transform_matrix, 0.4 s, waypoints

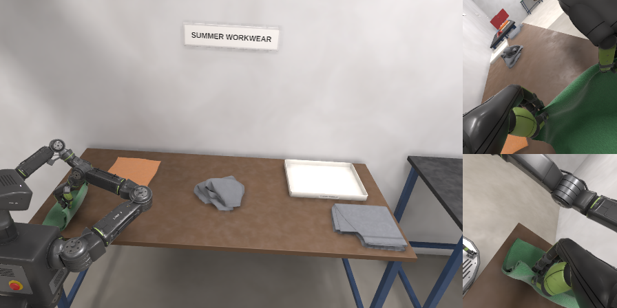R 384 15 103, 0 0 -100, 3 100 0, 4, tips 14 32 125, 22 50 126, 4 51 127, -13 47 122, -28 49 109. L 574 16 103, 3 -1 -100, 3 100 -1, 0, tips 24 -47 120, 23 -63 127, 5 -51 123, -12 -52 121, -28 -54 109. Base. Camera -759 -790 1154, 85 5 -52, 8 -100 5
right matrix: -1.000 0.027 0.003 0.384 0.027 1.000 0.004 0.015 -0.003 0.004 -1.000 0.103; gripper: 0.004; thumb: 0.014 0.032 0.125; index: 0.022 0.050 0.126; middle: 0.004 0.051 0.127; ring: -0.013 0.047 0.122; little: -0.028 0.049 0.109
left matrix: -0.999 0.028 0.025 0.574 0.027 1.000 -0.009 0.016 -0.025 -0.009 -1.000 0.103; gripper: 0.000; thumb: 0.024 -0.047 0.120; index: 0.023 -0.063 0.127; middle: 0.005 -0.051 0.123; ring: -0.012 -0.052 0.121; little: -0.028 -0.054 0.109
base: 0.000 0.000 0.000

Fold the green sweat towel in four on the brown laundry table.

right matrix: -1.000 0.025 0.002 0.383 0.025 1.000 0.001 -0.014 -0.002 0.001 -1.000 0.072; gripper: 0.000; thumb: 0.021 0.077 0.102; index: 0.018 0.026 0.113; middle: 0.005 0.035 0.118; ring: -0.013 0.047 0.121
left matrix: -1.000 0.028 0.002 0.574 0.028 1.000 -0.007 -0.014 -0.003 -0.006 -1.000 0.072; thumb: 0.021 -0.075 0.103; index: 0.019 -0.035 0.115; middle: 0.004 -0.046 0.120
